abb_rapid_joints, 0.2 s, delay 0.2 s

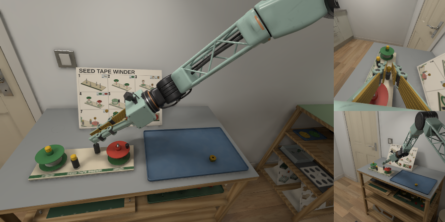R joints 35 56 82 101 32 52, 1052 -499 113, 82 6 -57, 7 -100 -1, 17. Torso joints 143. Base. Camera 908 -19 560, -20 -80 -56, -98 17 10
MoveAbsJ [34.9,56.5,82.4,101.1,32.1,52.2], vmax, fine, tool0;
g_MoveTo 16.7;
Set_torso [142.7];
Set_base [0.0,0.0,0.0];

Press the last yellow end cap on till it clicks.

MoveAbsJ [34.9,56.6,82.8,102.7,32.1,50.6], vmax, fine, tool0;
g_MoveTo 0.0;
Set_base [0.1,0.0,0.0];
